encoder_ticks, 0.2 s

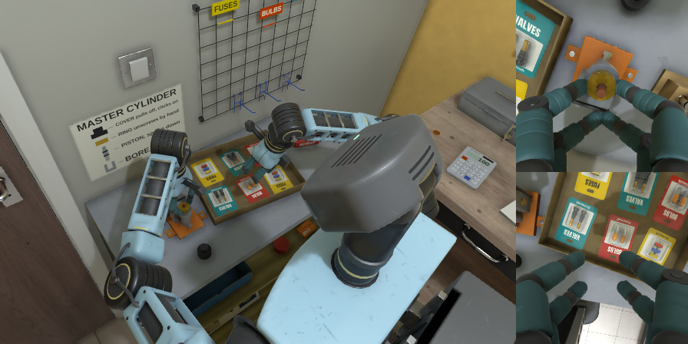R joints 50 60 -46 133 -115 99 -34, 423 -212 159, 29 2 -96, 7 -100 0, 34, tips 18 -25 131, 19 25 131, -19 25 131, -19 -25 131. L joints 62 0 -57 67 -129 104 155, 521 -16 93, 0 -1 -100, -21 98 -1, 22, tips 18 19 131, 19 -20 131, -19 -6 127, -19 6 127. Torso joints 699. Base. Camera 6 301 933, 41 -50 -76, -71 -70 8
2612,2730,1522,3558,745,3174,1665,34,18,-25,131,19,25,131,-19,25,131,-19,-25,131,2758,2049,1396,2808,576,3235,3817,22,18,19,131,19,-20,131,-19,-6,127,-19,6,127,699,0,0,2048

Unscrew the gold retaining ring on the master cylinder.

2612,2730,1522,3559,745,3174,1666,33,18,-26,131,19,25,131,-19,25,131,-19,-25,131,2756,2049,1401,2812,572,3241,3853,8,18,3,125,19,5,121,-19,3,123,-19,-4,123,699,0,0,2048
